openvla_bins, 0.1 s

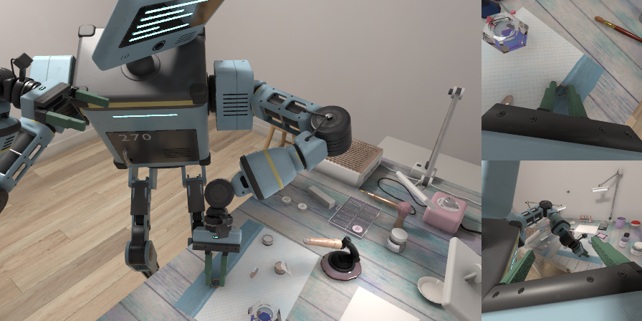R -322 -103 753, 96 27 8, -8 52 -85, 110. L -60 285 830, -5 100 -2, -100 -5 6, 23. Camera 719, 1 -83 -56

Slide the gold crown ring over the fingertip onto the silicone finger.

128 128 128 128 128 128 255 128 122 124 128 128 128 39
